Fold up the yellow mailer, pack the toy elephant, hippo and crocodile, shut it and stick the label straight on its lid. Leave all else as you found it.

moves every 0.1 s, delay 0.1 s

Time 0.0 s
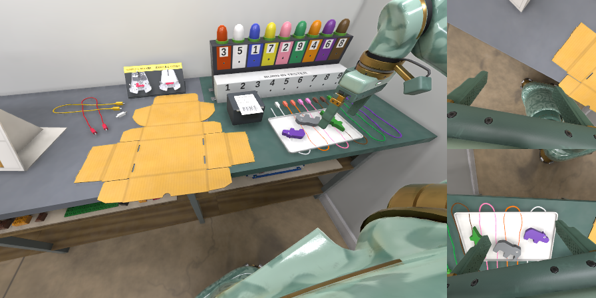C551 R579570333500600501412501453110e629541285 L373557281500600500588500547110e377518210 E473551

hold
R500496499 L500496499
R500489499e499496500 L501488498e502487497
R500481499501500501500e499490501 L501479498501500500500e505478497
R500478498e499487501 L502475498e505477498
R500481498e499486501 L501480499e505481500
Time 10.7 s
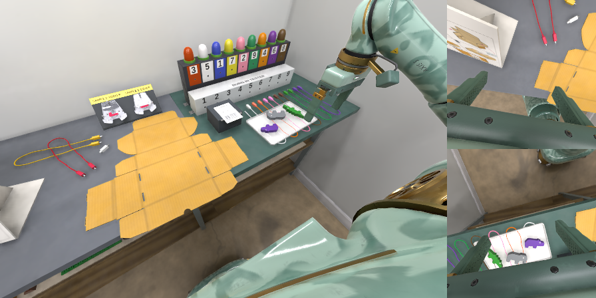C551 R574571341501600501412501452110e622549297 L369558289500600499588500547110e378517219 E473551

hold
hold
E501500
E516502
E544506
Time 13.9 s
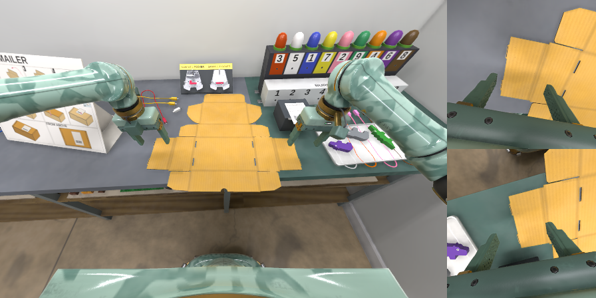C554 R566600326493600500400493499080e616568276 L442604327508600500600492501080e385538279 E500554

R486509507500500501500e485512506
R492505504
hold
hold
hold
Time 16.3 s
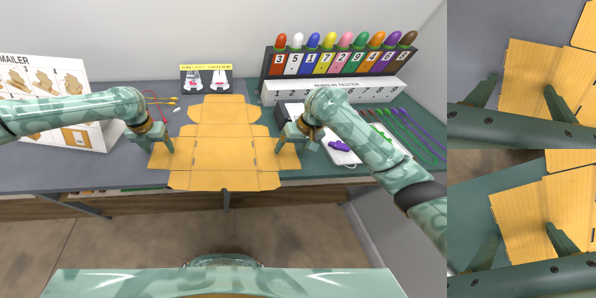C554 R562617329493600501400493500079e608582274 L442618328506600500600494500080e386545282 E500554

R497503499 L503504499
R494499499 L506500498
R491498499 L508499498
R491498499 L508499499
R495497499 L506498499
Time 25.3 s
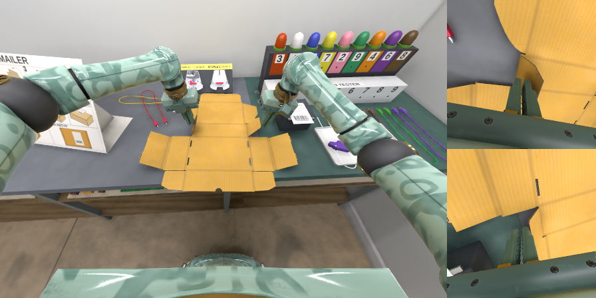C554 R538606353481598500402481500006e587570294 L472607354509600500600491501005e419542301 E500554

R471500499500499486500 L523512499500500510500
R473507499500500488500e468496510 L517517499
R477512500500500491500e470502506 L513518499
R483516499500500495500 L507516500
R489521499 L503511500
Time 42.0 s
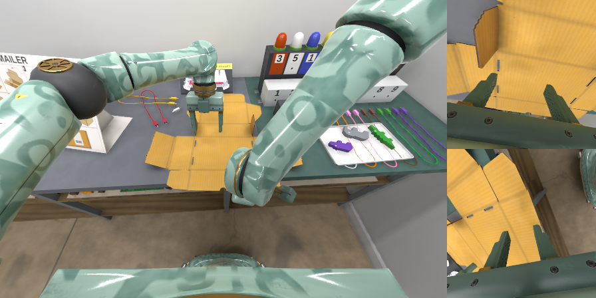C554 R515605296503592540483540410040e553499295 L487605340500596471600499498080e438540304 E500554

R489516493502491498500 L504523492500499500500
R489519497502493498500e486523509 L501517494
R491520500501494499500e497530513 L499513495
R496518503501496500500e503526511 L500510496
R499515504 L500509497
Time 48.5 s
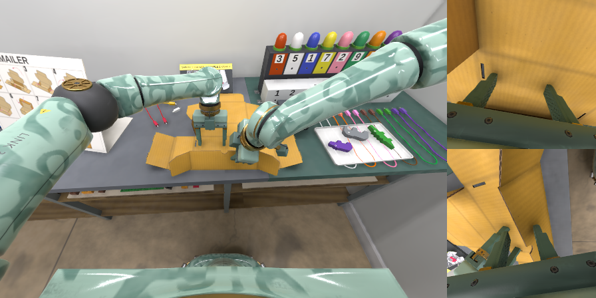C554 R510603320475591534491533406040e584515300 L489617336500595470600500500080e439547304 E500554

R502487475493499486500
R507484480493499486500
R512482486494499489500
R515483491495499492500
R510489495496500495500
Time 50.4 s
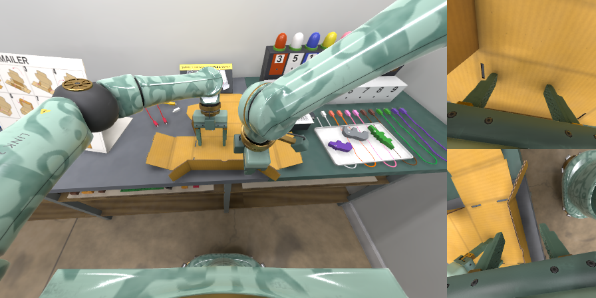C554 R519593305498598518500518402060e577497294 L489617336500595470600500500080e439547304 E500554

R531506470493500499500
R532507470493499499500
R527514476494499499500
R518521485496500499500e518522505
R509528494e513533512
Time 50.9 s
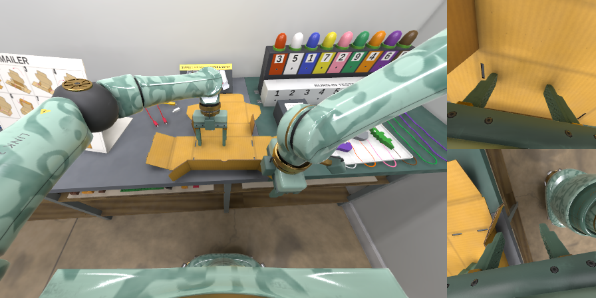C554 R534599291499600507502507400060e591499291 L489617336500595470600500500080e439547304 E500554

R504532500499500500500e509540514 Le500503500
R501526502e504533511
R501518503e506526506 Le501503499
R507511510e516523498
R513505517e522518492
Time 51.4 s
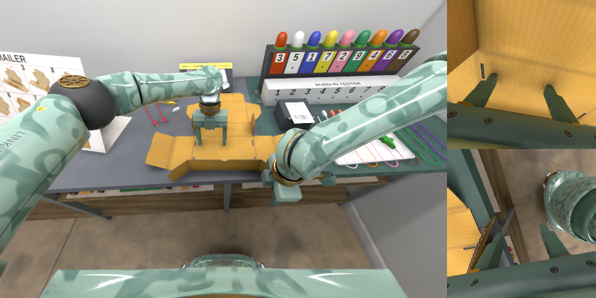C554 R538613292500600506501506400060e598519295 L489617336500595470600500500080e439546304 E500554

R514503521e524517490
R510501524e517512492
R507500523e507504496
R503501520
R498500521
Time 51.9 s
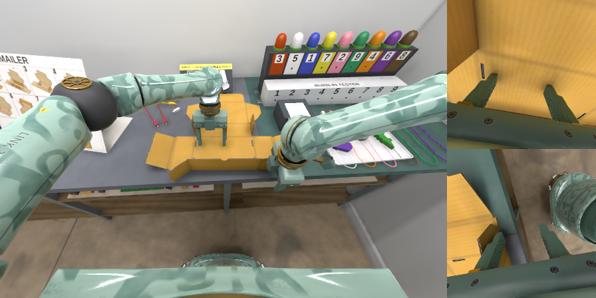C554 R543613302500600506501506400060e605524292 L489617336500595470600500500080e439546304 E500554

R494500521
R489500519
R485500518
R481500515
R478500511500500500496
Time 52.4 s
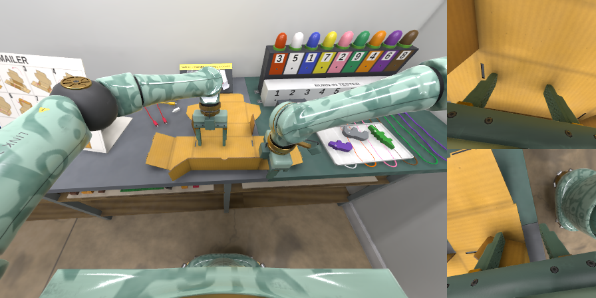C554 R538613312500600506501506400060e600524295 L489617336500595470600500501080e439546304 E500554

R477500507
R478500504500499500477
R479500503
R479501502500500500488
R482501499
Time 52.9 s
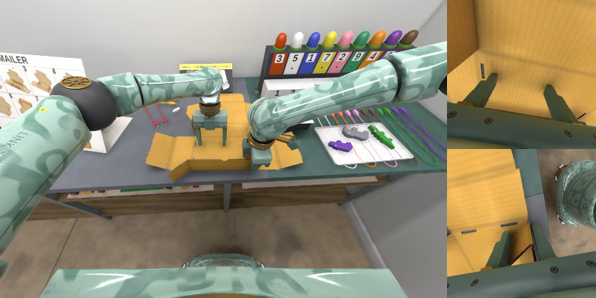C554 R525613315501600505502505400025e586525302 L489617336500595470600501501080e439546304 E500554

R484500497501500501489
R489500495
R492500496501500501494
R495501496500500500495
R496500498
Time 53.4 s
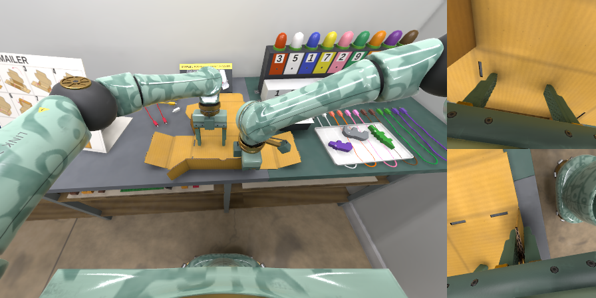C554 R520613313500600506501506400010e582525303 L489617336499595470600501500080e439546304 E500554

R497500504
R499500510500499500522
R502499515
R507500515500500500528
R509499515
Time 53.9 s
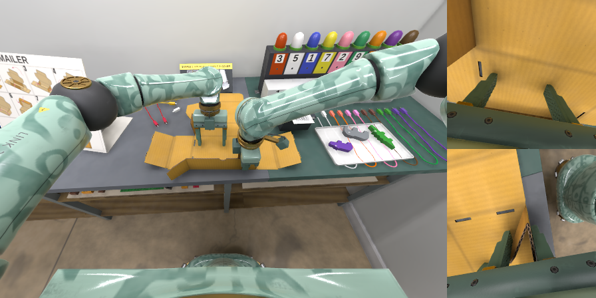C554 R520613316500600505502505400048e582525303 L489617336499595470600500500080e439546304 E500554

R509499511500500500528
R506494505
R502487499
R500476497
R500467498
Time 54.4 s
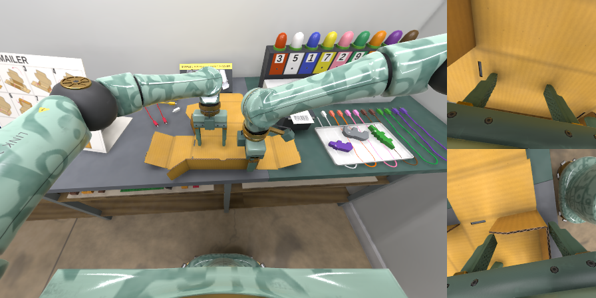C554 R523607319500600506501506400088e586522301 L489617336499595470600500500080e439546304 E500554

R501464499
R501468499
R500481500
hold
hold
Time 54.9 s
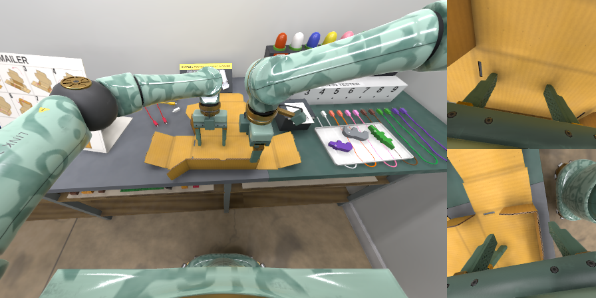C554 R523594319500600506501506400088e587514298 L489617336499595470600500500080e439546304 E500554

hold
R501500502500503500460 L498500498499502499500
R502500505500506500460 L496492499500504499500
R503499507499509500460 L494478502501507498500
R504498508499512500480 L492467502502510498500
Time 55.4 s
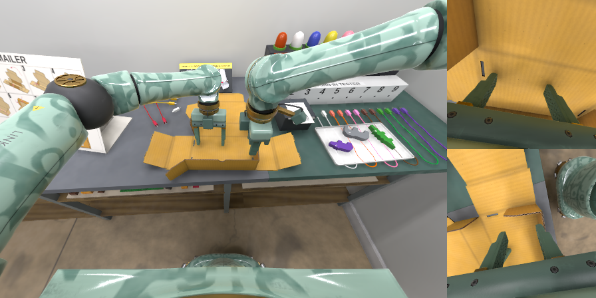C554 R524594320500600505493505400031e587513298 L488612336499596470600499494080e437543304 E500554

R505498511499515499500 L488464500502512499500
R506499513499517499500e495494500 L487466498502512499480
R506499513499517500500 L488476495502512498500
R505499513499518500500 L490486492502512498500
R506499513499518499500 L491492491501513499500
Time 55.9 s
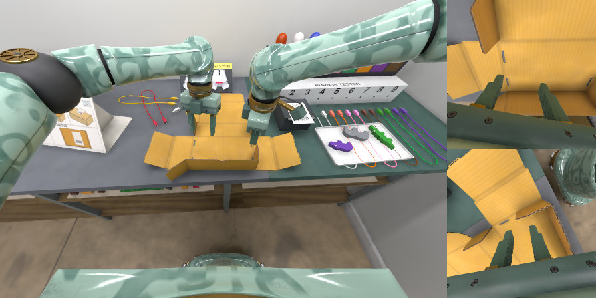C554 R527593327502600502466503406028e586512298 L482598335496597475596497473060e429535303 E500554

R506499514499518499500 L491494491501513499500
R505499514499518500500 L490496488502514498500
R504499513499518500500 L489498485503515498500
R504500514499518499500 L488498482503516498500
R504500514499518499500 L487498481503517498500
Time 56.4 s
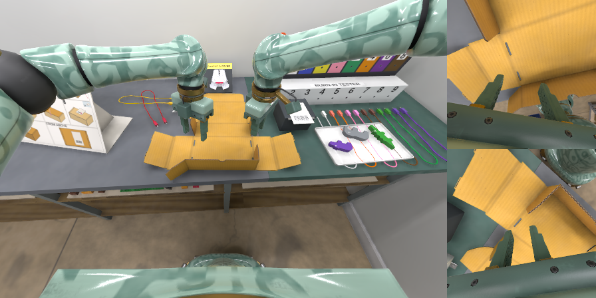C554 R529593334503600499436501423028e584511298 L477596328493598481586496448060e420534301 E500554

R503501515499518500500e496508504 L487499480503518498500
R502501516499517500500e495510505 L489500479502517498500
R502502518499518500500e494513506 L490500477502517498500
R501501519500518499500e493514506 L491500477503518497500
R500503518500518499500e491516507 L493500476503517497500
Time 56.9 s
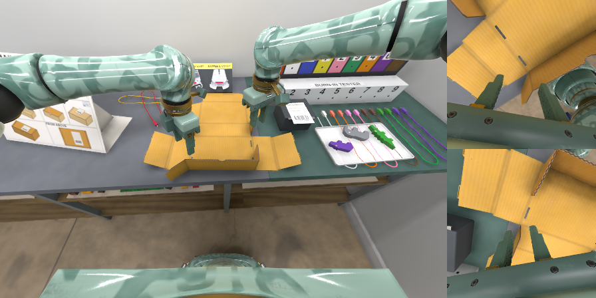C554 R531594345503600495412500452028e580517301 L470596316493599490561497421060e406536296 E500554

R499504519499518500500e491517506 L494501474503517498500
R499504519499518500500e489514505 L495502474502517498500
R499503519499517500500e486513505 L496501473502518498500
R498502517499515500500e487514504 L496501472503517498500
R499503514500514500500e489512504 L496502472503517498500
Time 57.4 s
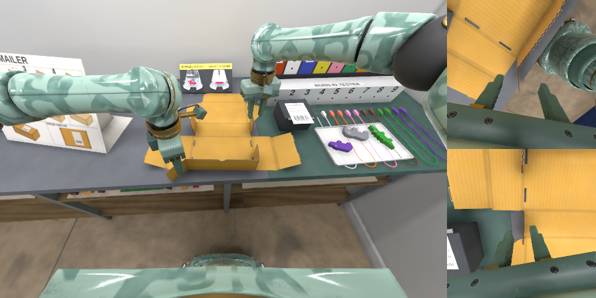C554 R531596354501600492402499481028e574523304 L468596303495600497534499406060e400538292 E500554

R500503510500511499500e491509502 L496502475502516498500
R500502507500508499500e493508502 L497502477502515498500
R499506506500506500500e494510502 L498503482502513498500
R499510504500504500500e496511501 L499505488502511499500
R499518501 L499511489501508499500
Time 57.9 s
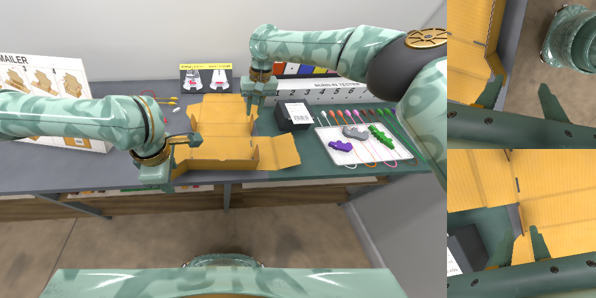C554 R530598359500600491400500498028e569529305 L466598291499600503507503400060e395542289 E500554

R499524498 L498518489500504499500
R499523497 L497526494500502500500
R499517498501500500472 L498530500
R499509499 L499525501
R499503499 L499518501
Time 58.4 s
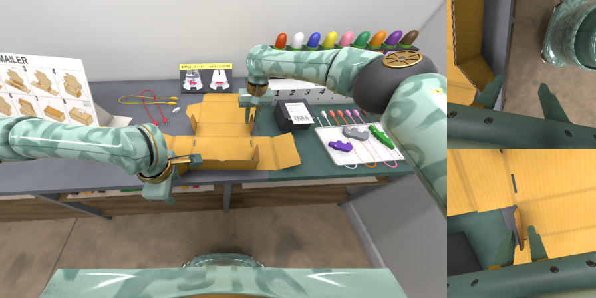C554 R530609359501600491400500499007e568536306 L465610288500600504501504400060e393551286 E500554

R498500499 L500508500
L500502500
hold
hold
hold
L495501502501499500500
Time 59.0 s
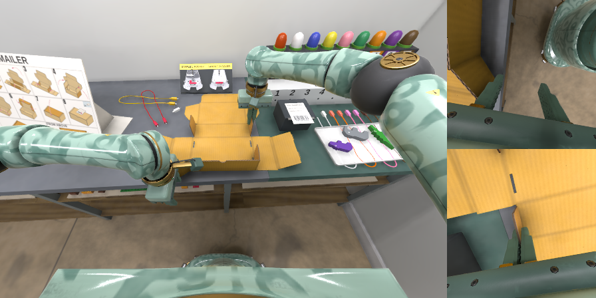C554 R529609359501600492400500499002e568536306 L465614288500600504501504400060e393555285 E500554

L490502507502498500500
L488501514
L489500520
R500500500 L492500521
L497499520
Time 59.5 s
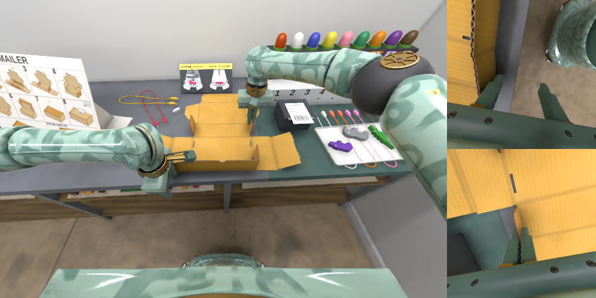C554 R529609359500600492400500500002e568536306 L460614295500600506502506400060e389555281 E500554

L502499519
L506499520
L510499519
L514499517
L518500513
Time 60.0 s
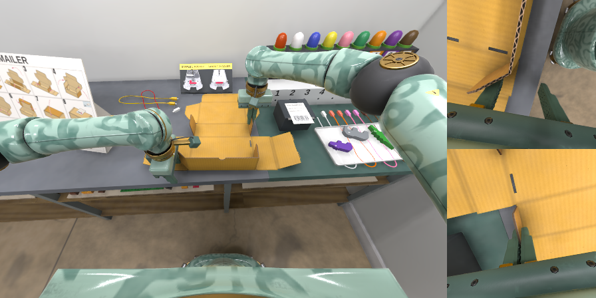C554 R529609359501600492400501500002e568536306 L463614306499600505502505400060e392554284 E500554

L521499511500500500496
R500500499500499501500 L522499507
L522500504501500499481
L521500502
L520500502500500500488e518505509
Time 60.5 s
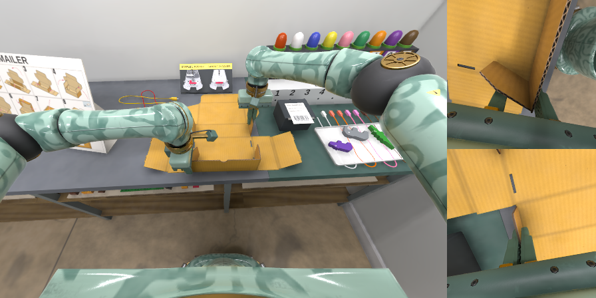C554 R529609359500600492400500498002e568536306 L474614311500600506503506400037e402555291 E500554

L518500499
L516499496501500500489
L512499494
L509499495501500499494
L506500496
